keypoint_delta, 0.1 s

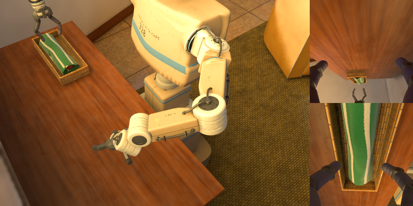R -513 925 1166, 15 96 -21, 81 0 59, 71, tips 0 -44 146, 0 43 147. L -160 932 571, -37 76 53, -83 0 -56, 119, tips 0 68 146, 0 -67 147. Base. Camera 1059, 0 78 62, 100 0 0

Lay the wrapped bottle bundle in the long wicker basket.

R495469506504501504497500499t500500500i500501500 L500500500496500498504500503t500500500i500499500
